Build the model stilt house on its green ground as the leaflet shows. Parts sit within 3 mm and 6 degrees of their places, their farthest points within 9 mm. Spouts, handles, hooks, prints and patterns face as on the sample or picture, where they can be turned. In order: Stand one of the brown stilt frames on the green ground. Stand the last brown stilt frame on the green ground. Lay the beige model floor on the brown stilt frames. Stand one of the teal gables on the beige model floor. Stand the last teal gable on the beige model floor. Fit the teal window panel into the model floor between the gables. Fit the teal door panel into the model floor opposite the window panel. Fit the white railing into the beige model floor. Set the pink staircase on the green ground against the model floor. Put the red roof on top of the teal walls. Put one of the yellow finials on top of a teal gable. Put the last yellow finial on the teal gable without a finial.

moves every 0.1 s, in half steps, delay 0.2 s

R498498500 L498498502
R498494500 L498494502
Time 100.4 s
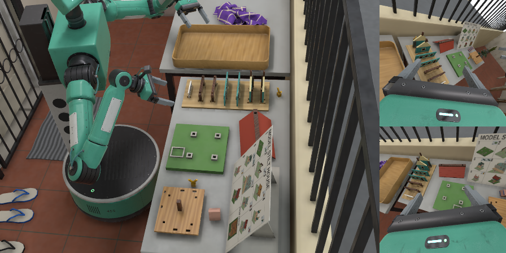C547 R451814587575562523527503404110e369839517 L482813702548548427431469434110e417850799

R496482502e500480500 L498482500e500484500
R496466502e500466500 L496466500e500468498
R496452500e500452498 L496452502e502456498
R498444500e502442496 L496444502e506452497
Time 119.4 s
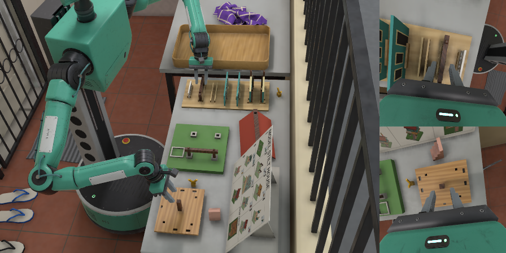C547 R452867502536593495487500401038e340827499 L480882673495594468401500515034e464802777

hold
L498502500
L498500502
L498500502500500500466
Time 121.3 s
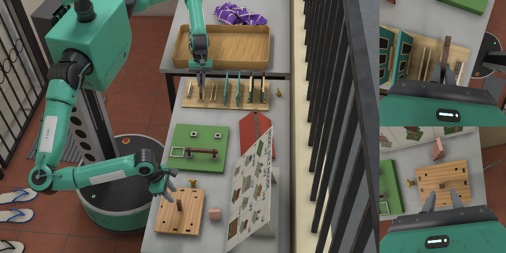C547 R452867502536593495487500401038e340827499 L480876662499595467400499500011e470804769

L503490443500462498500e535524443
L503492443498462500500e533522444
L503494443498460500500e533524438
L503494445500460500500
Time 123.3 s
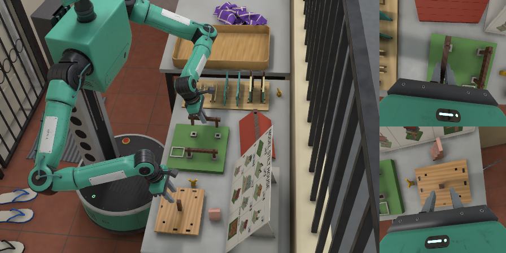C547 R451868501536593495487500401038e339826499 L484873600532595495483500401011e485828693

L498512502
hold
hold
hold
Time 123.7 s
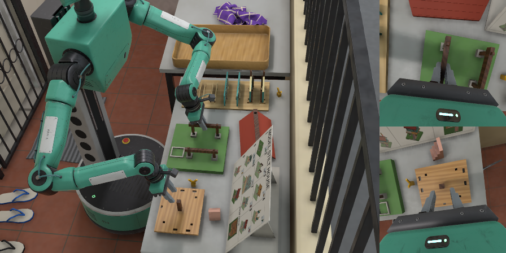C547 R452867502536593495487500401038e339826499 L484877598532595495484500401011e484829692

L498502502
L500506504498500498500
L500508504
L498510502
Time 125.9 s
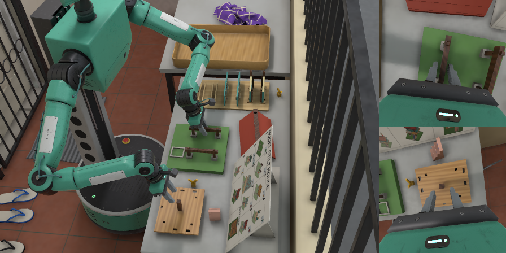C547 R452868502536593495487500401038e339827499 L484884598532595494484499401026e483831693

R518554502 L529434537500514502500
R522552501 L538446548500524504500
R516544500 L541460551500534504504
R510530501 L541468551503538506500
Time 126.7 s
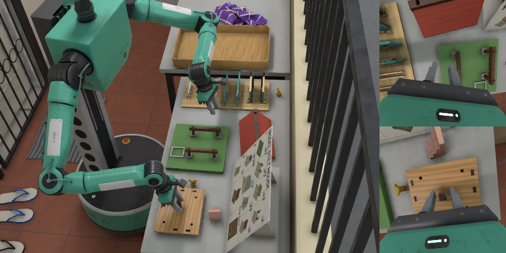C547 R457886502534594495487500401021e345836503 L498864614524596486451499413030e490817716

L541476553505538505500
L541476555504538503500
R498494500 L539476556504538503500
R498482502 L541476555504538503500
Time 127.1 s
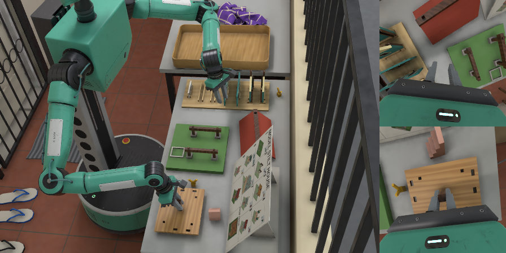C547 R457886502534594495487500401016e345836503 L507859625516597483427500431030e490810729

R500466504 L541476553504538502500
R502450514 L539476554504538502500
R506438530 L539476556504540502500
R513440555 L541476557506540501500
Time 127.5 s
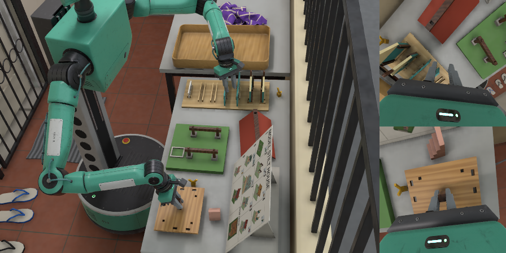C547 R457881502534594495487499401016e345834502 L516854636509598482411500455030e489805738

R522446578 L541476555506538501500
R525462592500502500500 L541476555506538501500
R528472599e564540527 L541476557506538501500
R527478604e569544534 L544478561506538499500
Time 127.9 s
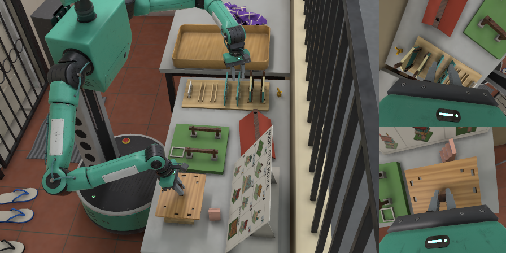C547 R461869515534594494486499401016e353837503 L525849648503599485401500483030e487800743

R527480604 L546484561504536500500
R528482601 L543498557504524500500
R528482601 L536514548502512500500
R529482603e581516535 L519526528
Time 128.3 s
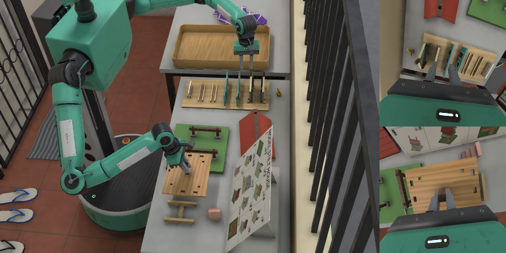C547 R468865537534594494486499401016e368845510 L536845661499599488401500510030e486797747

R529482603e584498526 L505526509
R526480602e587478516 L498516500
R526482600502500500500e588464509
R526490596e586460514
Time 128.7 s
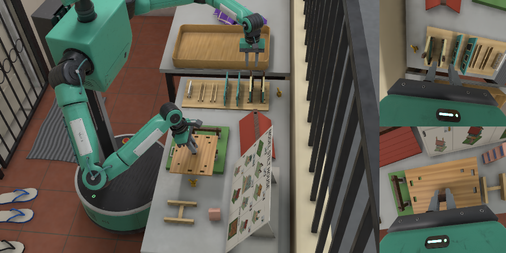C547 R475862560534594494485499401016e386845516 L540850666498599488401500514030e486799748

R523498590e577468521
R516512569e555478520
R509526543e528496519
R502530520500502500500e508508513
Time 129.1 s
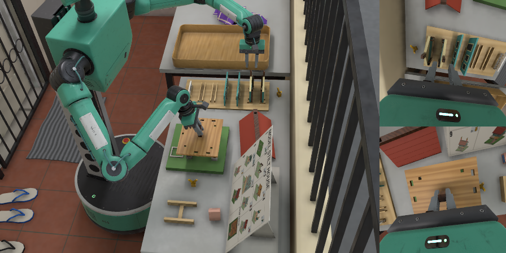C547 R481861580535594494485499401016e402838519 L540851666499599489401500513030e486799748

R499524506
R498512498
hold
hold
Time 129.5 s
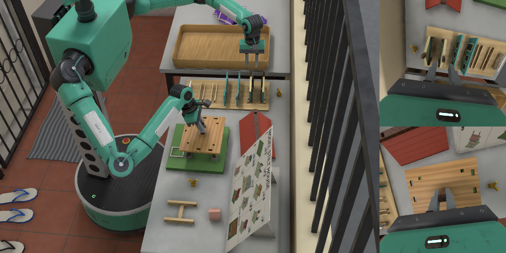C547 R482867584534594493484499401016e403840521 L540850666499599489401500513030e486799748

R498496500
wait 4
L496496498
R498498498
L496498498
hold
hold
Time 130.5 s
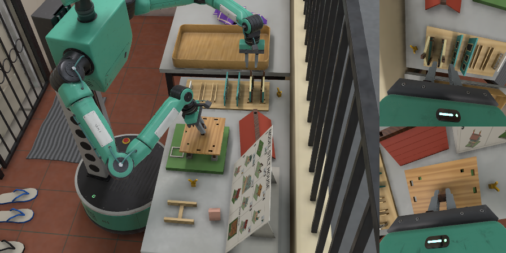C547 R482867584534594493484499401016e402840521 L539850665499599488401500513030e486799748

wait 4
R496500498
R496506498
R496508498
R498508498
R498512500
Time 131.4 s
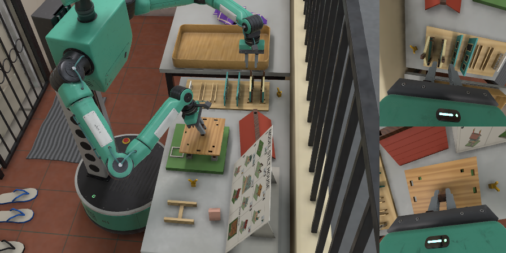C547 R482868584534594493484499401016e402840520 L539850665499599488401500513030e486799748

R498514500500498500500
R498514500
R496516498500500500500
R496514498
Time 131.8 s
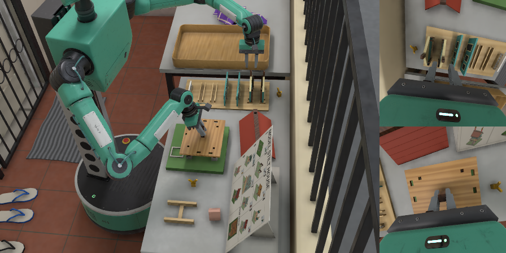C547 R482871584535594494485499401016e401841520 L539850665499599488401500513030e486799748

hold
hold
R498504500500500502514
R498500500
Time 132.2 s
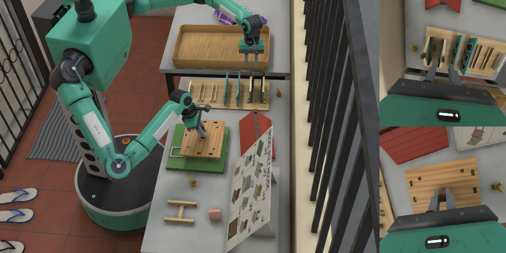C547 R482872583535593494485499401016e400841520 L539850665499599488401500513030e486799748

hold
hold
hold
hold
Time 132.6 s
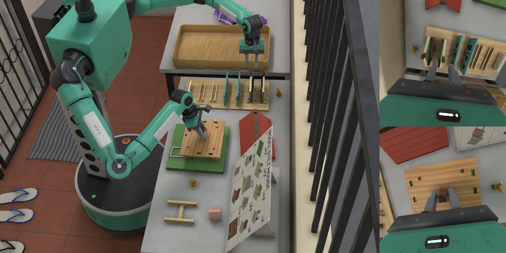C547 R482872584535594494485499401030e400841520 L539851665499599489401500513030e486799748

hold
R498476500 L498522496
R496452500 L497546494502502498500
R492438501498498500500 L495562495
R486438502498494500500 L495562495e501518490
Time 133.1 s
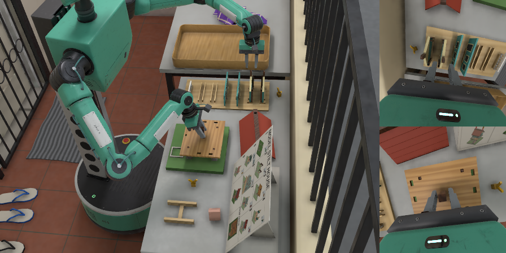C547 R482869584535594494485499401030e402840520 L539854665499599489401500513030e485801747

R484458504494482503500 L497550494e503514488
R486484502489470507494 L498530496500500500470
R488498501487466508500 L496514498
R490500501489466505494
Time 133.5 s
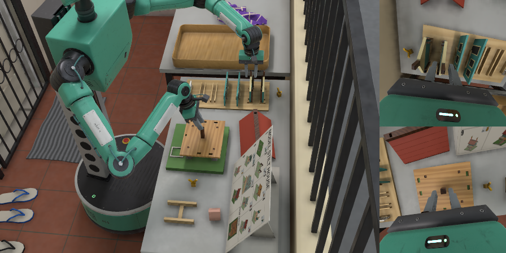C547 R479858584534594494495495400030e405835518 L539866664499599489401501514028e485805746

R488502501488466503500
R490500501486466504494
R490500501486466504500
R490500501486466502496 L498496500
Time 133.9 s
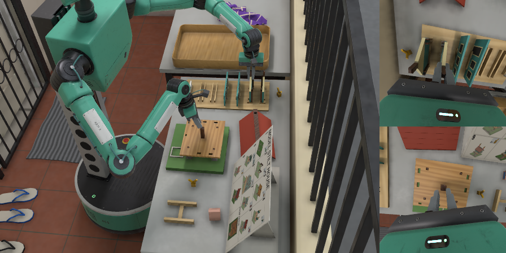C547 R477859585531595493521486403012e406831517 L539867664499599489401501514007e485805746

R490502501486466502500 L498484500
R490502501488466499494 L498468496
R490500501488466497500 L494454483
R490500501488466497500 L489448463
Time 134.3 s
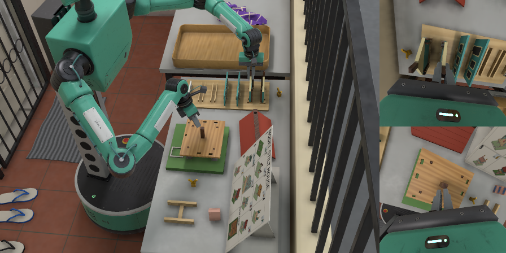C547 R476859585531595491546477414000e406827515 L539865664499599489401501514007e486804746

R492502501488466497500 L482448436
R492502501488466497500 L477454414
R494500501487464495500 L474462402
R492502501487466494500 L472466401
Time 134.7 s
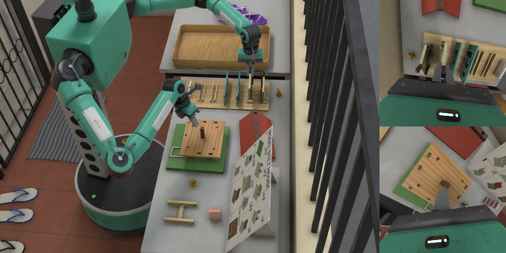C547 R474860585535593491566469431000e406824512 L536855654499599489401501514007e489801738

R492502503487466494500 L470468401500498498500
R492500503489466493500 L468468403500494498500
R492500503489466491500 L467472411498482500500
R493502505491466491500 L470474417498470500500
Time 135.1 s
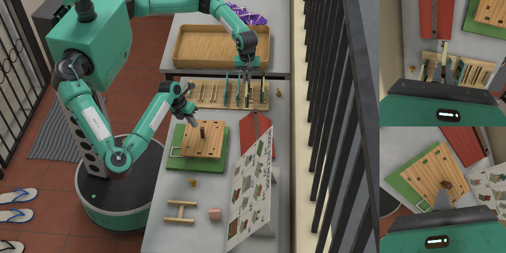C547 R473861586541591492580460455000e404822510 L530848632500599490401501513007e494799722

R483510508493470491500 L471476427500464500500
R473520509493476493500 L470478435500464500500
R469534510496486497500 L470478437498464500500
R473544509 L470478439498464498500
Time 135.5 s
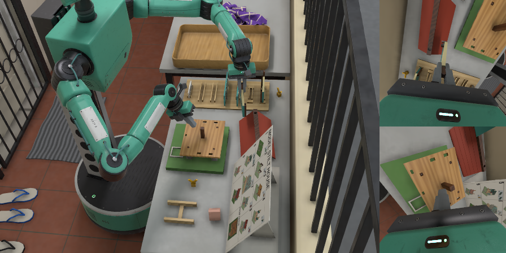C547 R471862587548587497585452477000e399821507 L524843615502599490400501490007e496798708

R482544504 L466478440500462498500
R492532501 L465478442500462500500
R496526500 L465478442500464500500
R498520502 L463478444500464500500
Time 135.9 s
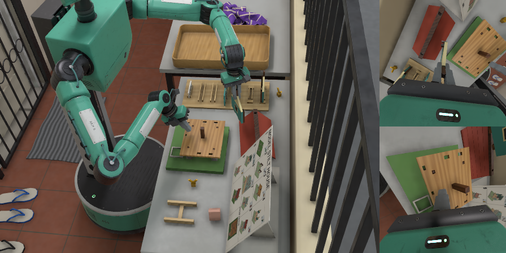C547 R466871588549587498585451481000e396826507 L517838601505599490407501463007e495796696

R498516504 L459478445500462500500
R498510502 L457478447498464500500
R500508500 L455478447498464500500
R500508500 L454478449500462500500
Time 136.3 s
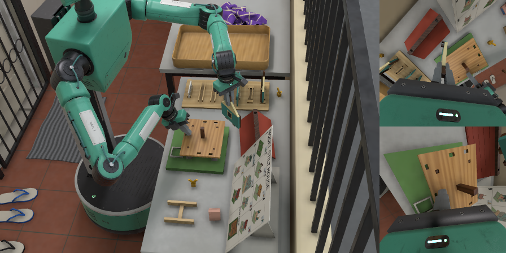C547 R466876588549587498585451481000e395827507 L508834588507599492421501439007e494794683

L454480451500462500500
L454480451500464500500
L454482451500464500500
L452486449500464500500
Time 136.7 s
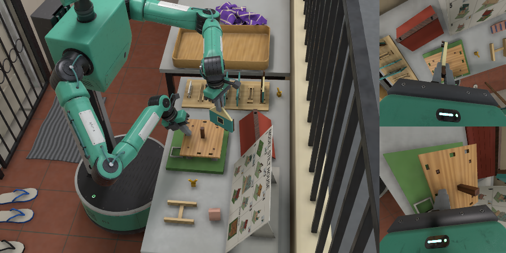C547 R466876588550587498585451481000e395827507 L498830577509599494441500419007e490791671

L452496449500464500500
L454512453500464498500
L461538460498466498500
L468558470498470500500
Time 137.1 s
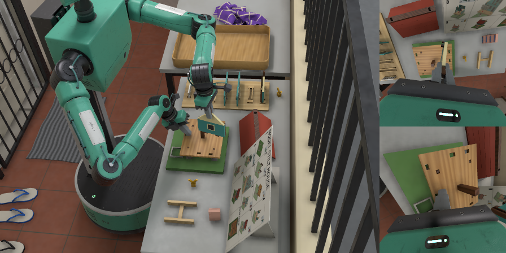C547 R466876588550587498585451481000e395827507 L488829565510599497466501406007e484790658

L480564484500480500500
L491558495500492500500
L498542500
L498526504
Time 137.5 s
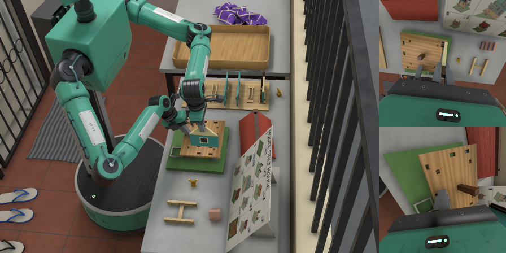C547 R466876588550587498585451481000e395827508 L482841560511599499484501401007e481797653

L498510504
hold
hold
hold
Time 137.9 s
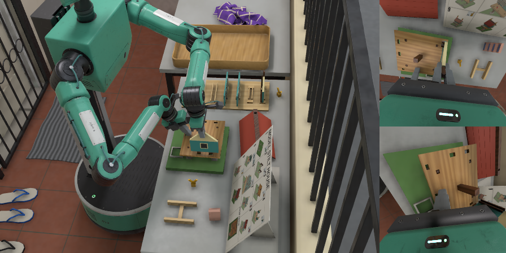C547 R466876588550587498585451481000e395827508 L482847560511599498484500401007e481799653

L500498502
hold
L502498504
hold
L500498504
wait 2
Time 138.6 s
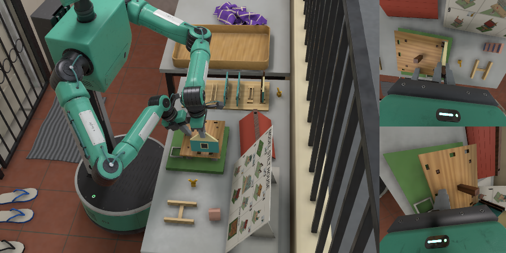C547 R466876588550587498585451481000e395827508 L482847560511599498484500401007e481799654

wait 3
L498500502498498500500
L496504502498498502500
L497508504
L498510502
L500510502
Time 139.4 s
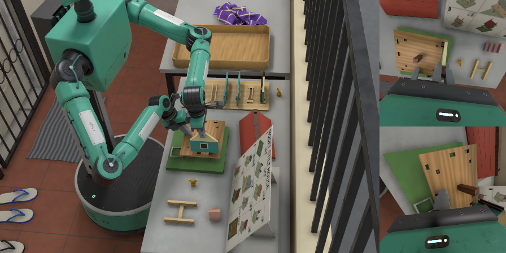C547 R466876588550587498585451481000e395827508 L482847560510600498485499401007e481800654

L500508502
L500504502
hold
hold
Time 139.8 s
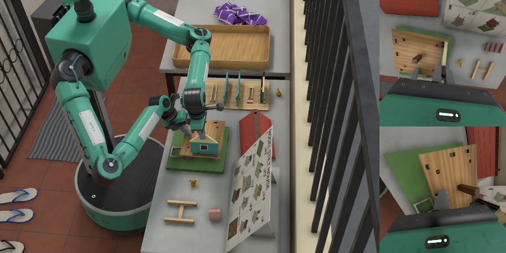C547 R466876588550587498585451481000e395827507 L482849560510599498485499401007e481801654

L498508502
L498512502
L498514502
L500514502
hold
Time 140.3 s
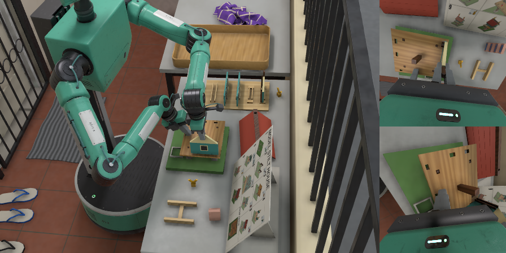C547 R466876588550587498585451481000e395827507 L482850560510599498485499401007e481802654

L500512504498500500500
hold
hold
L500506502500500500515
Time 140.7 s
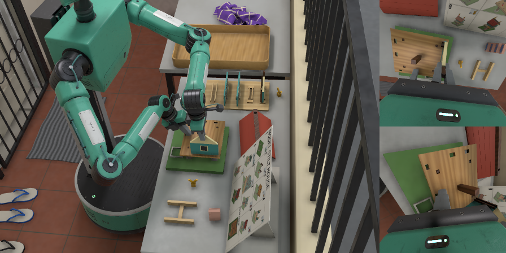C547 R466876588550587498585451481000e395827507 L482851560510599497485499401007e481802654

L500502502
hold
hold
hold
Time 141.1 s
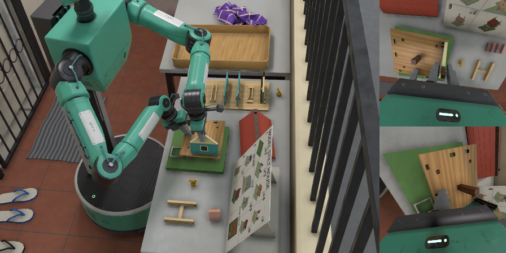C547 R466876588550587498585451481000e395827507 L482851560510599498485499401022e481802654

hold
hold
L498474502
L500448502
L503426508
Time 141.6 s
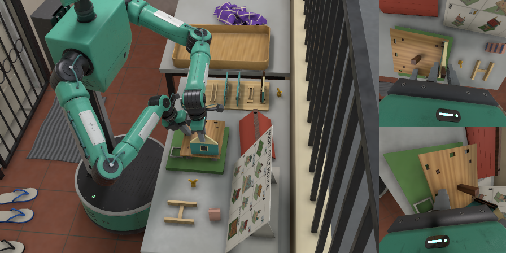C547 R466876588550587498585451481000e395827507 L482849560510599497485499401022e481801654

L510420517
L530438547500510500500
L550466577500520500508
L559490588500530500500
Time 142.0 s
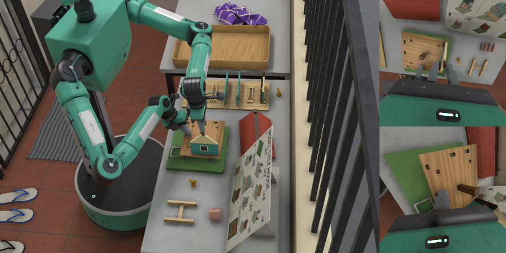C547 R466876588550587498585451481000e395827508 L485834564510599497482499402022e485793659

L557500586500536500500
L552506582500538500500
L552506582500538500500e520516584
L552506580500538500500e516512579
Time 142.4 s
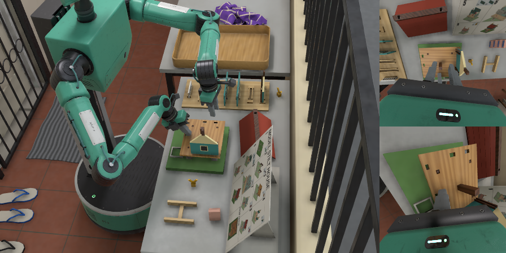C547 R466876588550587498585451481000e395827507 L498833583510599494458499409030e492793678

L554506582502540500500
L554506582502540500500
L552506582500538500500
L554508582500538500500
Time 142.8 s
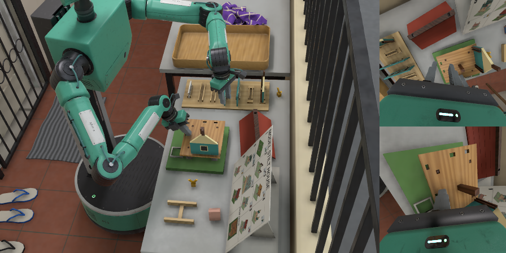C547 R466876588550587498585451481000e395827507 L510835600508599492433499426030e496795696

L554508582500538500500
L552506580500538500500
L552506580500540500500
L552506582500540500500
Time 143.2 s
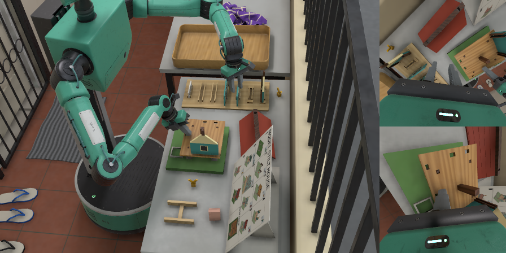C547 R466876588550587498585451482000e395827507 L522837618505599490414499448030e496795713

L554506582500538500500
L552506580500538500500
L552506580502540498500
L552506582500540498500
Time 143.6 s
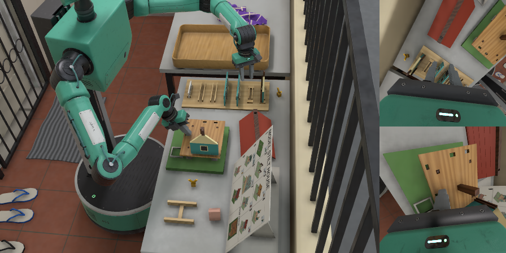C547 R466876588550587498585451482000e395827507 L534838635502599489403499476030e494795726

L552506582500538500500
L554510582500534500500
L554518580500530498500
L544530567500520498500
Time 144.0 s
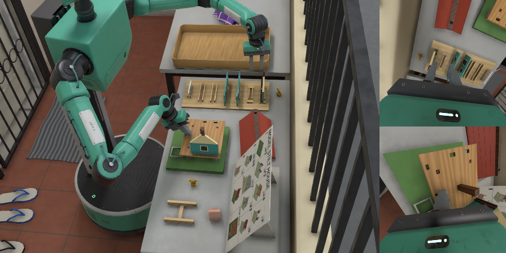C547 R466876588549587497585451482000e395827507 L546840653499599488400500504030e492795734

L530538549502510500500
L513538525
L503530506
L498516498
